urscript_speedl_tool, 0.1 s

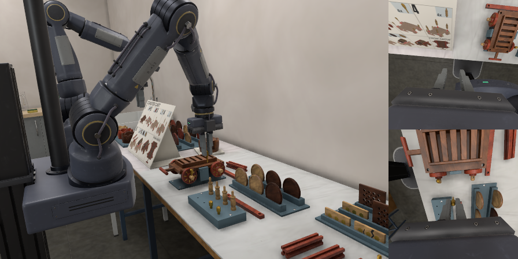R 20 294 1050, 0 100 -1, 91 0 42, 10. L -237 147 1339, 0 100 0, 42 0 -91, 30. Base. Camera 440, -2 20 98, 100 8 0

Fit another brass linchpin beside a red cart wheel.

speedl(in_tool([0.108, 0.183, 0.061, 0.00, 0.00, 0.00]), a=5) # right
rq_move(254) # right
speedl(in_tool([0.000, 0.000, 0.000, 0.00, 0.00, 0.00]), a=5) # left
rq_move(185) # left
set_base([0.000, 0.000, 0.00])
